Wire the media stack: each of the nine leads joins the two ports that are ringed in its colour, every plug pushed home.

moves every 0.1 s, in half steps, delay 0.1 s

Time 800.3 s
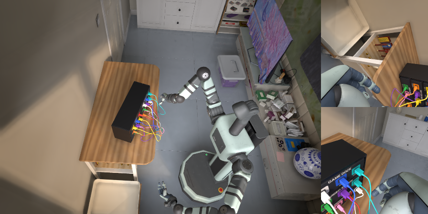C557 R517846490443582492509516598029t512511604i513568605m505537562r492534555e585760487 L521869340476483596552414497015t512480605i513441606m506463562r492466555e606815287

hold
hold
hold
hold
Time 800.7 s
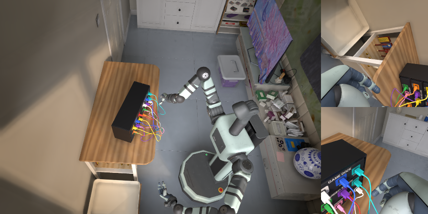C557 R517846490443582492509516598029t512511604i513568605m505537562r492534555e585760487 L521869340476483596552414497015t512480605i513441606m506463562r492466555e606815287

done
